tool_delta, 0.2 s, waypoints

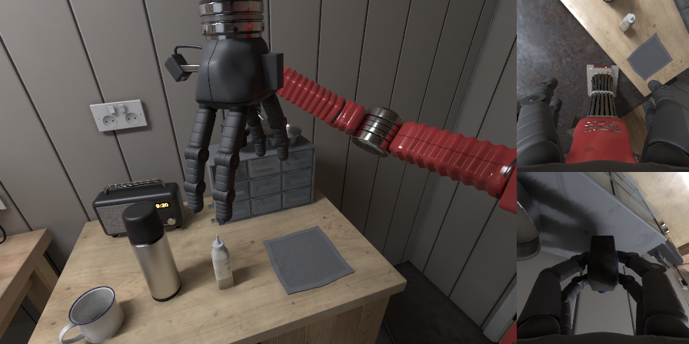R -88 278 758, -40 85 33, -63 0 -78, 26, tips 18 -20 146, 18 21 146, -18 21 146, -18 -21 146. L -23 150 270, 0 100 0, 47 0 88, 126, tips 18 74 147, 18 -74 147, -18 -74 147, -18 74 147. Camera 1445, -3 48 88, 100 5 0

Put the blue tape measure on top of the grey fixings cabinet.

R504499508500499500485t500523490i500467484m500467485r500532485 L499500500
